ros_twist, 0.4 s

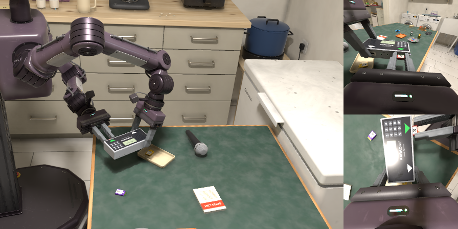R 400 -405 99, -36 -12 -93, -34 94 1, 70. L 290 -390 105, 34 -92 -18, -94 -35 0, 21. Camera 90 -1464 897, 31 79 -53, 94 -32 8

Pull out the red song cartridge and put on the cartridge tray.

right_twist: {linear: {x: -0.002, y: 0.000, z: 0.000}, angular: {x: 0.00, y: 0.00, z: 0.05}}
right_gripper: {position: 0.060}
left_twist: {linear: {x: -0.014, y: 0.038, z: 0.001}, angular: {x: 0.00, y: 0.00, z: 0.00}}
left_gripper: {position: 0.000}
